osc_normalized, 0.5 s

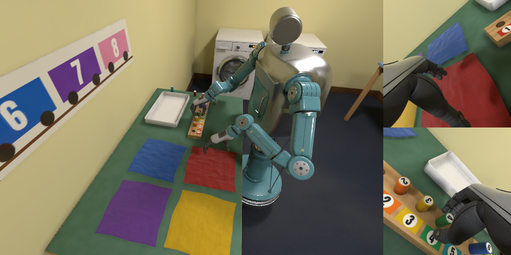R 466 -115 50, 0 0 -100, 97 -26 0, 37, tips 15 21 124, 21 73 126, 4 73 126. L 402 243 83, 0 0 -100, -100 0 0, 96, tips 15 12 123, 21 -106 124, 4 -106 125. Base. Camera 576 897 818, -5 -75 -66, -100 6 1

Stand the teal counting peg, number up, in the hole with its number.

[0.007, -0.015, 0.234, 0.000, 0.000, 0.000, 0.22, 0.000, 0.000, 0.000, 0.000, 0.000, 0.000, 0.000, 0.000, 0.000, 0.000, 0.000, 0.000, 0.000, 0.000, 0.000, -1.00, 0.000, 0.000, 0.000, 0.000, 0.000, 0.000, 0.000, 0.000, 0.000, 0.000, 0.000, 0.000]
